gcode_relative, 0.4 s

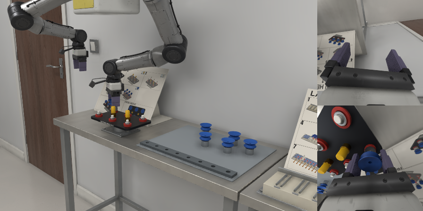R 79 121 104, 0 0 -100, 14 99 0, 51. L 24 475 231, 0 0 -100, 0 100 0, 94. Base. Camera -477 -1253 489, 49 83 -26, 86 -50 1

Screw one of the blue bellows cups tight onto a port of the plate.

T1 G91 G1 X0.0 Y0.0 Z0.0 A-0.1 B-0.1 C-17.2 S40.6
